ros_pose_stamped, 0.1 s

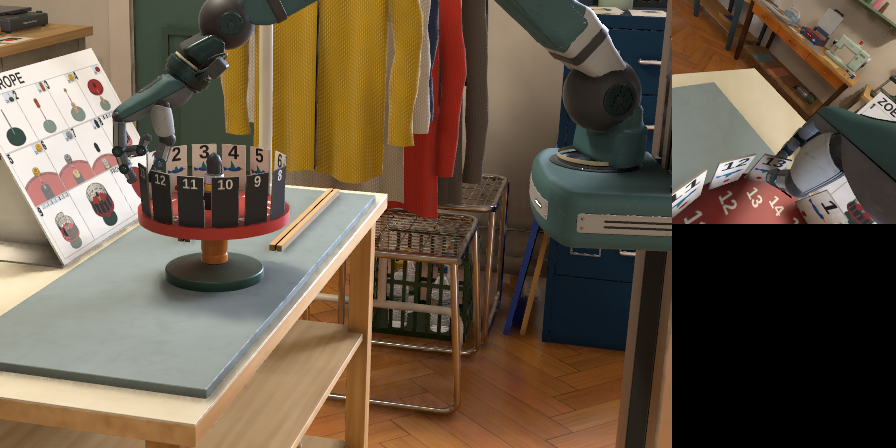R 708 228 169, -2 15 -99, 99 11 0, 4, tips 15 33 124, 16 61 125, 6 43 71. Camera 363 1689 541, 5 -96 -28, -100 -6 2
pose: {position: {x: 0.7077, y: 0.2283, z: 0.1694}, orientation: {x: -0.665, y: -0.743, z: -0.049, w: 0.055}}
gripper: {position: 0.0044}
thumb: {thumb_x: 0.0149, thumb_y: 0.0327, thumb_z: 0.1240}
index: {index_x: 0.0156, index_y: 0.0609, index_z: 0.1251}
middle: {middle_x: 0.0065, middle_y: 0.0432, middle_z: 0.0712}

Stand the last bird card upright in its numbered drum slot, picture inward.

pose: {position: {x: 0.7077, y: 0.2284, z: 0.1704}, orientation: {x: -0.665, y: -0.743, z: -0.049, w: 0.055}}
gripper: {position: 0.0050}
thumb: {thumb_x: 0.0150, thumb_y: 0.0315, thumb_z: 0.1239}
index: {index_x: 0.0153, index_y: 0.0622, index_z: 0.1251}
middle: {middle_x: 0.0065, middle_y: 0.0432, middle_z: 0.0724}
